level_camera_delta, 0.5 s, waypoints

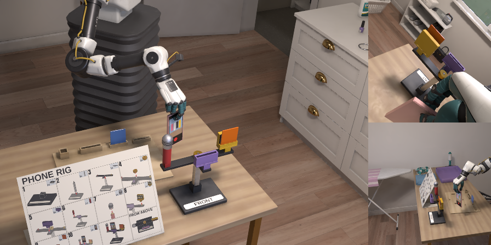R 29 1136 1639, 0 100 0, 67 0 -74, 3, tips 15 36 125, 24 55 125, 7 55 126, -10 42 56, -22 42 51. Base. Camera 1373, 3 58 81, 100 -5 0

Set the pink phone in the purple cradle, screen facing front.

R498499500500500500497t501515495i498493497m498492496r500500501l500500500 B507501535
